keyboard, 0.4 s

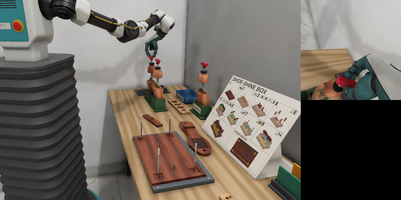R 7 233 1537, 0 100 0, -84 0 54, 18, tips 14 29 125, 24 61 125, 6 64 126, -10 40 66, -21 39 60. Base. Camera 536, 0 33 94, 100 1 0

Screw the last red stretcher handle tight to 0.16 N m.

> a1 s1 e25 x17 thumb 3 25 -8 index -1 -6 -3 middle -1 -11 -5 ring 0 0 -3 little 0 0 -2
